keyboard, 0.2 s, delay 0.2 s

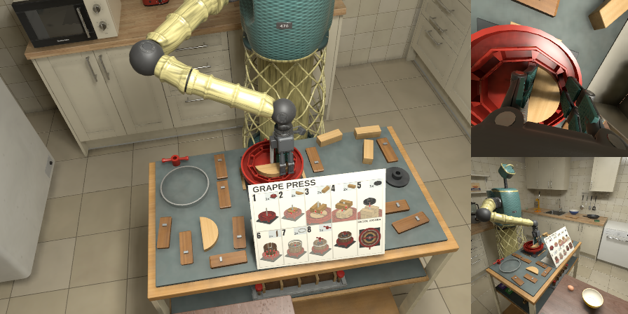R 94 1145 932, 3 98 -18, 14 -18 -97, 55. Base. Camera 2110, -6 76 65, 100 8 0

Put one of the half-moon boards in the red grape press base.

> z15
